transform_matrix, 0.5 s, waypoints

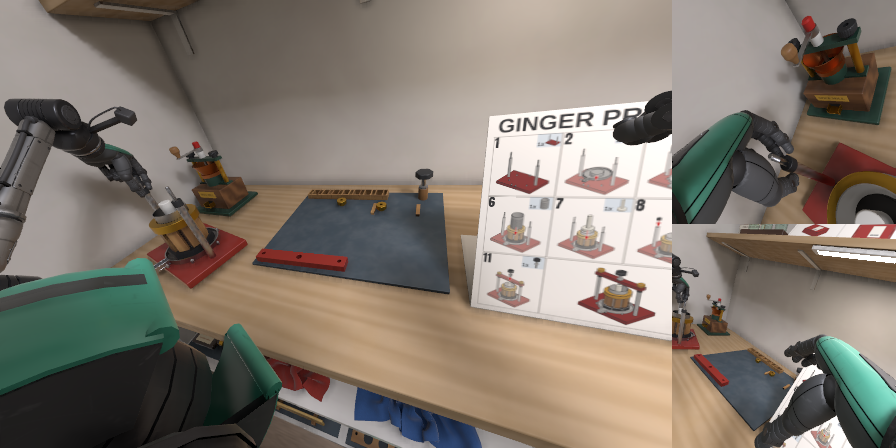R 374 1 272, -4 64 -77, 49 68 54, 96, tips 15 -12 123, 21 106 124, 4 106 125, -13 107 122, -28 104 102. L 160 823 190, 0 4 -100, -32 -95 -4, 24, tips 15 -28 124, 24 -67 125, 5 -67 125, -10 -41 57, -22 -41 52. Base. Head 46 26. Camera 169 66 366, 51 64 -57, 70 -70 -17
right matrix: -0.869 0.493 -0.042 0.374 0.355 0.681 0.641 0.001 0.345 0.542 -0.767 0.272; gripper: 0.096; thumb: 0.015 -0.012 0.123; index: 0.021 0.106 0.124; middle: 0.004 0.106 0.125; ring: -0.013 0.107 0.122; little: -0.028 0.104 0.102
left matrix: 0.949 -0.316 0.004 0.160 -0.316 -0.948 0.045 0.823 -0.011 -0.043 -0.999 0.190; gripper: 0.024; thumb: 0.015 -0.028 0.124; index: 0.024 -0.067 0.125; middle: 0.005 -0.067 0.125; ring: -0.010 -0.041 0.057; little: -0.022 -0.041 0.052
base: 0.000 0.000 0.000
head: 0.799 0.452

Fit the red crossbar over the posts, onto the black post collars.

left matrix: 0.949 -0.316 0.004 0.161 -0.316 -0.948 0.045 0.822 -0.011 -0.043 -0.999 0.196; gripper: 0.031; thumb: 0.015 -0.022 0.124; index: 0.024 -0.071 0.125; middle: 0.006 -0.072 0.125; ring: -0.010 -0.040 0.063; little: -0.021 -0.039 0.059
head: 0.797 0.450
